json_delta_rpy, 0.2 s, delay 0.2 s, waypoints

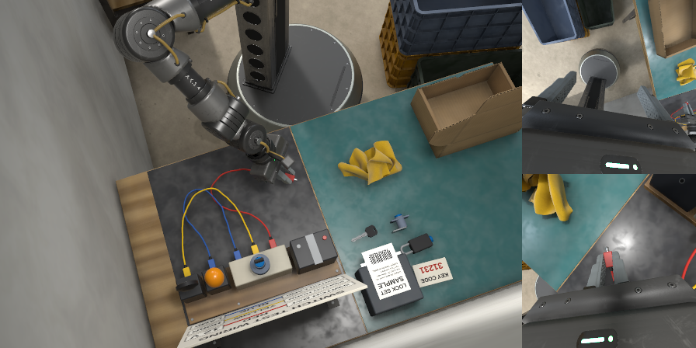R 178 -624 60, 49 0 -87, -2 -100 -1, 14. L 384 -45 371, 0 0 -100, 0 -100 0, 110. Base. Camera 309 -1034 1301, -15 30 -94, 94 34 -4

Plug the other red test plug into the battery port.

{"right": {"position": {"x": 22.9, "y": -34.3, "z": 0.0}, "rotation": {"roll": -0.4, "pitch": -0.4, "yaw": -17.7}, "grip": 0.00}, "left": {"position": {"x": -0.1, "y": 1.0, "z": -0.4}}}
